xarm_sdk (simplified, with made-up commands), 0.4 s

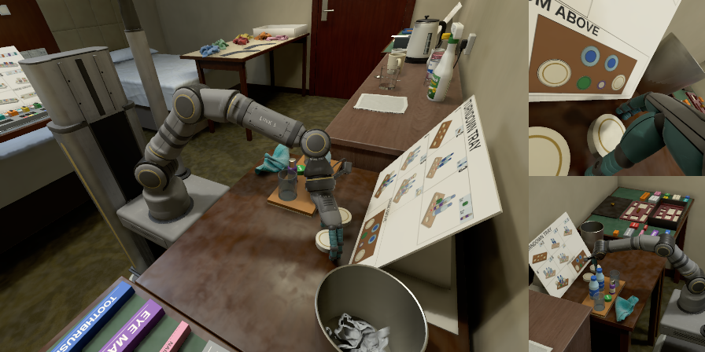R 593 21 15, 0 0 -100, 59 -81 0, 81, tips 13 -8 104, 18 86 105, 3 87 105. Base. Camera 687 -379 481, -44 69 -58, 86 50 -7
arm.set_servo_cartesian([593.4, 20.7, 15.3, 179.9, -0.1, 35.9])
arm.set_gripper_position(850)
arm.move_thumb(12.7, -7.8, 104.0)
arm.move_index(18.1, 86.2, 104.8)
arm.move_middle(3.1, 87.4, 105.0)
base.move(0.0, 0.0, 0.0)

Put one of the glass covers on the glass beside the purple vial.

arm.set_gripper_position(487)
arm.move_thumb(12.8, 11.0, 104.8)
arm.move_index(17.5, 65.8, 105.5)
arm.move_middle(3.1, 67.9, 105.0)
base.move(0.0, -0.1, 0.0)
